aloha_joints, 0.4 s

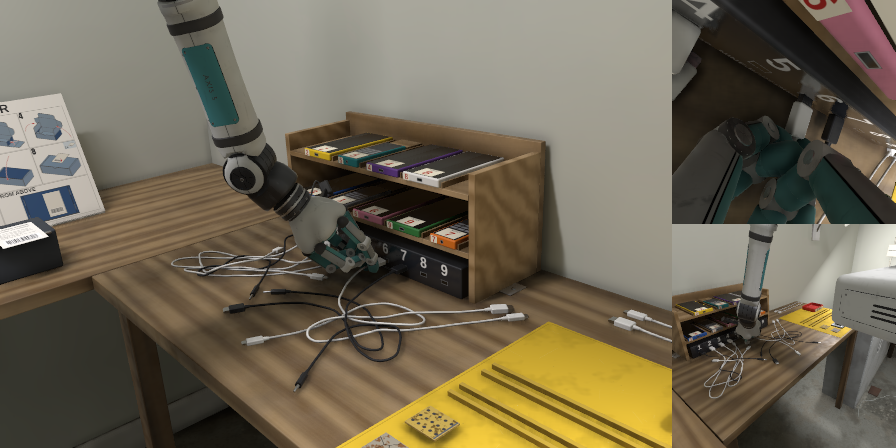R joints -18 66 98 62 -33 53, 678 75 19, 60 -31 -73, -27 -95 18, 3, tips 0 -4 142, -21 7 91, 5 11 148, 12 3 117, 10 -9 115. Torso joints 808. Base. Camera 160 -779 459, 45 82 -34, 86 -50 -7
[-0.314, 1.154, 1.702, 1.084, -0.574, 0.932, 0.02, 0.000, -0.004, 0.142, -0.021, 0.007, 0.091, 0.005, 0.011, 0.148, 0.012, 0.003, 0.117, 0.010, -0.009, 0.115, 0.808, 0.000, 0.000, 0.000]

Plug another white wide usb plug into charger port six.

[-0.312, 1.157, 1.690, 1.085, -0.573, 0.927, 0.01, 0.000, -0.007, 0.142, -0.020, 0.007, 0.093, 0.006, 0.007, 0.146, 0.012, -0.003, 0.112, 0.012, -0.005, 0.111, 0.808, 0.000, 0.000, 0.000]
